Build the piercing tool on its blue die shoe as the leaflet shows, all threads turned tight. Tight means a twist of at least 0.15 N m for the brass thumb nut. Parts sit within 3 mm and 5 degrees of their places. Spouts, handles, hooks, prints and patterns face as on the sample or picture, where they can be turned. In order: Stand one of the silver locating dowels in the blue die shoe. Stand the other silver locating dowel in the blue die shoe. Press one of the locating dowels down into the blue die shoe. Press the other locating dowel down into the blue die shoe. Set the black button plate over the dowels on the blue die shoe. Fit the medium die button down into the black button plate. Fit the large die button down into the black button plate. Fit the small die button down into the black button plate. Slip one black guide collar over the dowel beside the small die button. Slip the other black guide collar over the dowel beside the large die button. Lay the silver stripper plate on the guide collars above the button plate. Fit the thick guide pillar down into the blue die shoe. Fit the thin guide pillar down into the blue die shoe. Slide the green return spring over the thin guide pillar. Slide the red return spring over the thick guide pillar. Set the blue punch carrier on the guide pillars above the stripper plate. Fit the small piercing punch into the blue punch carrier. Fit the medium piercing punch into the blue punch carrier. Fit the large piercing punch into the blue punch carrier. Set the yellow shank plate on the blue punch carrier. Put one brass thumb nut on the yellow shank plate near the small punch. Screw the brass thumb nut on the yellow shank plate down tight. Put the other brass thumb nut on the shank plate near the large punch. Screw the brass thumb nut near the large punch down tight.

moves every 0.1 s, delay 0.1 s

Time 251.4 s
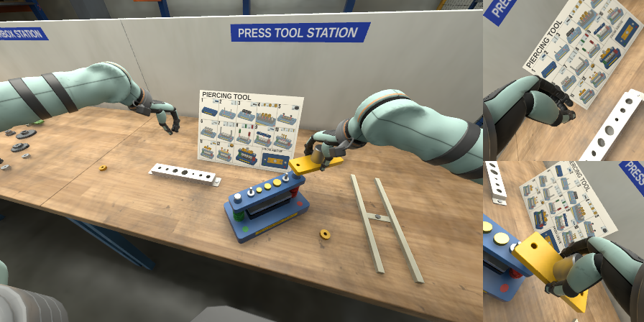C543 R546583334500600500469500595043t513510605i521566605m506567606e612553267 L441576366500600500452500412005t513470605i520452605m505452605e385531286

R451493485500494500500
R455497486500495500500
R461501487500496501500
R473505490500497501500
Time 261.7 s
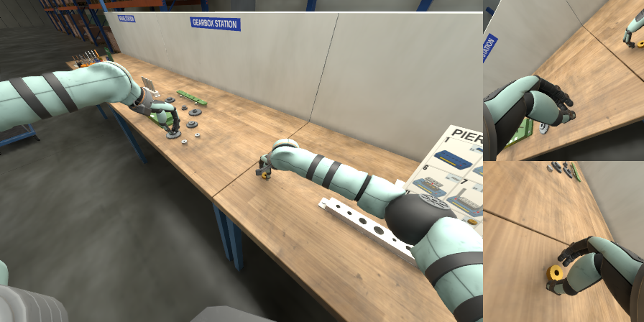C543 R520626362499600500477499597037t513514605i520564605m505564605e576574285 L441576366500600500452500412005t513470605i520452605m505452605e386531287

R500502499m500495500
Rt500506500i500495500m500494500
Rt500505500i500495500m500495500
Rt500505500i500495500m500494500
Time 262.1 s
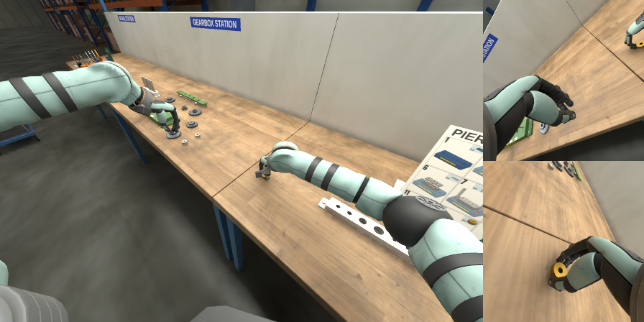C543 R519628362500600500477499597025t513521605i520559605m505559606e576576285 L441576366500600500452500412005t513470605i520452605m505452605e386531287

Rt500500499i500497500m500500499
Rt500506498i500499499m500497498
Rt501512497i499497499m500495498
Rt501516496i499495499m500493498
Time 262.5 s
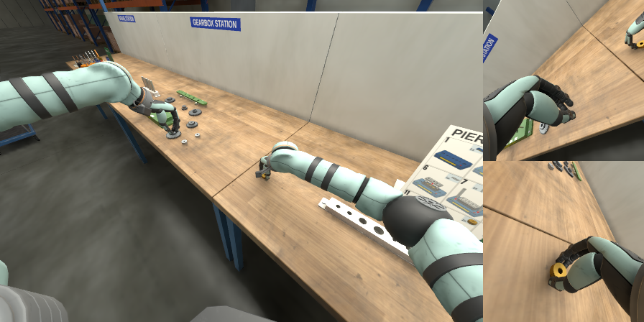C543 R519628362499600500477499597023t513521604i520557605m505557605e576576285 L441576366500600500452500412005t513470605i520452605m505452605e386531287

Rt501514496i499494499
R501497498m499492497
R501491498i499493498
R501483499
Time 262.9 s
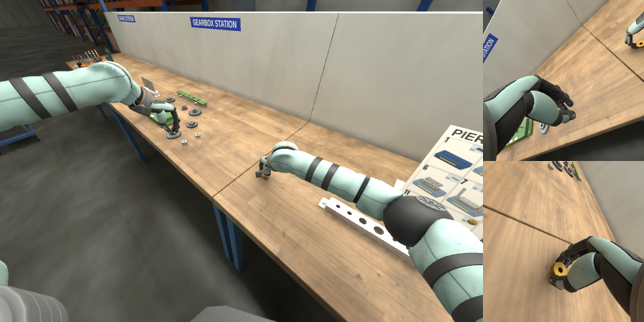C543 R520627362500600500477499597021t513523604i520557605m505557605e576576284 L441576366500600500452500412005t513470605i520452605m505452605e386531287

R501477499
R500474498
R500478498
R501484499
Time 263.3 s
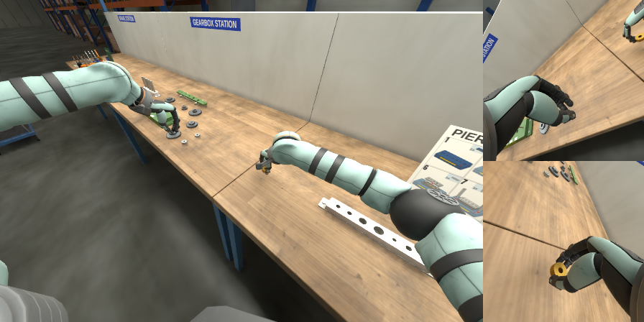C543 R519617362500600501477499597021t513523604i519556605m505557605e577571286 L441576366500600500452500412005t513470605i520452605m505452605e386531287

R501491498
R501496498
hold
hold
B499499499
